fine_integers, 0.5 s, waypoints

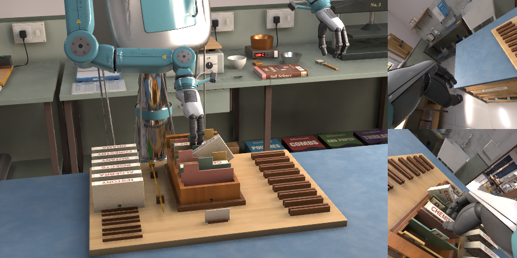R 403 -141 124, -1 -1 -100, 85 -52 0, 18, tips 16 30 124, 24 62 125, 5 63 125. L 423 401 281, 0 0 -100, -100 0 0, 29, tips 15 -25 124, 21 -69 125, 4 -69 125. Base. Camera 1504 -1012 690, -73 58 -36, 63 78 -3
40309,-14066,12424,27351,15361,-138,1811,1628,2963,12403,2443,6221,12492,485,6327,12532,42317,40126,28083,-22219,22168,-51,2936,1536,-2472,12422,2139,-6916,12490,441,-6900,12508,0,0,0

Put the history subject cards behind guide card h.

41466,-20960,15760,27356,15353,-146,2420,1537,2699,12379,2119,6660,12589,384,6679,12532,42298,40084,28058,-22219,22166,-52,2935,1542,-2459,12424,2143,-6922,12489,444,-6850,12506,-4,4,-1
